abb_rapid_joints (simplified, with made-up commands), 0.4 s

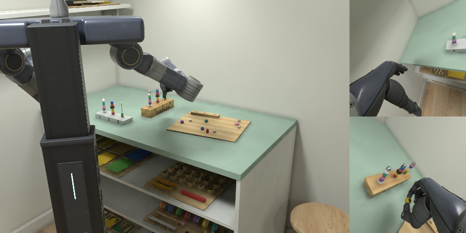R joints 73 57 -82 87 38 -60 29, 547 -413 125, 4 -1 -100, 96 -28 4, 5, tips 18 32 106, 18 60 108, 6 44 64, -10 42 57, -21 41 52. L joints -44 41 52 112 -24 -98 -24, 495 182 218, 0 0 -100, -100 0 0, 96, tips 15 12 123, 21 -106 124, 4 -106 125, -13 -107 122, -28 -104 102. Torso joints 633. Base. Camera -1185 -183 683, 92 -15 -36, -17 -99 -2
T_ROB_R: MoveAbsJ [73.4,57.5,-81.5,86.8,38.5,-60.3,29.5], v10, fine, tool0;
T_ROB_R: g_MoveTo 5.3;
T_ROB_R: Set_thumb [17.6,32.0,106.2];
T_ROB_R: Set_index [18.5,60.3,108.2];
T_ROB_R: Set_middle [6.2,44.4,64.4];
T_ROB_R: Set_ring [-9.7,42.4,57.3];
T_ROB_R: Set_little [-21.3,41.4,51.9];
T_ROB_L: MoveAbsJ [-43.6,40.7,52.3,112.3,-24.1,-98.1,-24.2], v10, fine, tool0;
T_ROB_L: g_MoveTo 96.0;
T_ROB_L: Set_thumb [15.0,12.0,123.1];
T_ROB_L: Set_index [21.1,-105.7,124.2];
T_ROB_L: Set_middle [4.0,-106.2,125.3];
T_ROB_L: Set_ring [-12.5,-106.9,121.5];
T_ROB_L: Set_little [-28.1,-104.4,102.2];
Set_torso [633.4];
Set_base [0.0,0.0,0.0];

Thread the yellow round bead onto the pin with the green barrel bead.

T_ROB_R: MoveAbsJ [67.2,59.7,-80.6,95.9,38.3,-68.5,35.2], v300, fine, tool0;
T_ROB_R: g_MoveTo 1.5;
T_ROB_R: Set_thumb [17.4,33.4,105.1];
T_ROB_R: Set_index [19.1,56.0,106.4];
T_ROB_R: Set_middle [6.2,44.6,65.1];
T_ROB_R: Set_ring [-9.8,42.6,57.2];
T_ROB_R: Set_little [-21.0,41.4,51.8];
Set_base [-0.1,0.1,0.0];
